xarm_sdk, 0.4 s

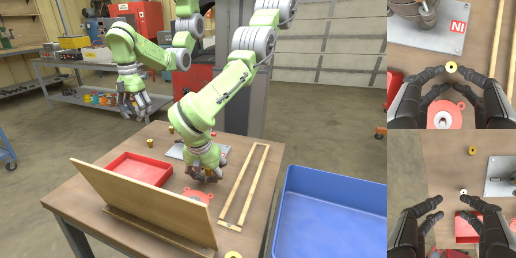R 452 -216 946, 0 0 -100, 0 100 0, 32, tips 18 -24 146, 18 24 147, -18 24 146, -18 -24 146. L 534 91 846, -41 -8 -91, -18 98 0, 24, tips 19 19 147, 18 -21 146, -18 -11 143, -18 11 143. Base. Camera 975 296 1251, -78 -42 -47, -45 89 -5
right.set_servo_cartesian([451.9, -215.9, 946.1, 180.0, 0.0, -179.8])
right.set_gripper_position(216)
right.move_thumb(18.1, -23.8, 146.2)
right.move_index(18.4, 24.3, 146.6)
right.move_middle(-18.4, 24.1, 146.4)
right.move_ring(-18.4, -23.8, 146.5)
left.set_servo_cartesian([534.0, 91.3, 846.4, -179.9, -24.7, -169.7])
left.set_gripper_position(162)
left.move_thumb(18.5, 19.4, 146.6)
left.move_index(18.4, -20.7, 146.5)
left.move_middle(-18.4, -10.6, 143.4)
left.move_ring(-18.4, 10.6, 143.3)
base.move(0.0, 0.0, 0.0)

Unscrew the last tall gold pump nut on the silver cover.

right.set_servo_cartesian([452.0, -215.8, 946.2, 180.0, 0.1, -179.8])
right.set_gripper_position(217)
right.move_index(18.4, 25.0, 146.3)
right.move_middle(-18.4, 24.2, 146.4)
right.move_ring(-18.4, -24.0, 146.5)
left.set_servo_cartesian([533.5, 90.4, 865.4, -179.9, -13.3, -169.8])
left.set_gripper_position(244)
left.move_thumb(18.5, 25.9, 146.5)
left.move_index(18.4, -25.7, 146.5)
left.move_middle(-18.4, -24.6, 146.4)
left.move_ring(-18.4, 24.6, 146.3)
